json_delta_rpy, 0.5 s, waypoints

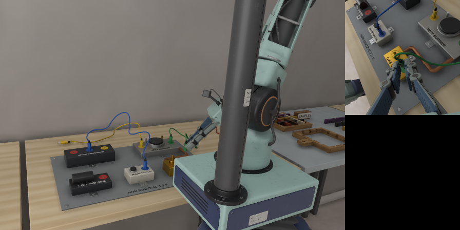R 321 -17 103, 22 60 -77, 94 -35 0, 11. Base. Camera -506 491 524, 84 -44 -31, -44 -89 6

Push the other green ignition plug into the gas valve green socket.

{"arm": {"position": {"x": -1.7, "y": 1.4, "z": -14.2}, "rotation": {"roll": 0.8, "pitch": 0.4, "yaw": 0.0}, "grip": 0.00}, "base": {"forward": 0.0, "left": -0.1, "turn_left": 0.0}}
